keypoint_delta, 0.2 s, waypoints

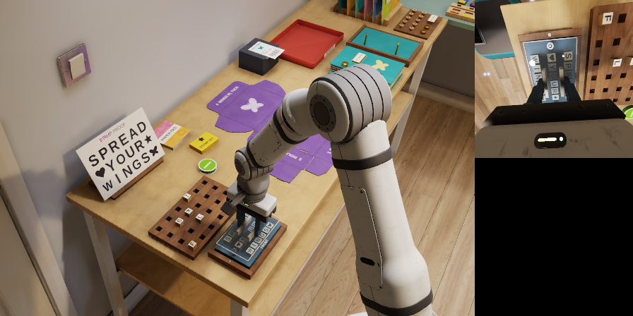R 50 929 753, -1 100 0, -84 -1 55, 38. Base. Camera 993, 1 68 73, 100 -2 0

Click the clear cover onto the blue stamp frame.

R501503499468500522531501480 B500500500
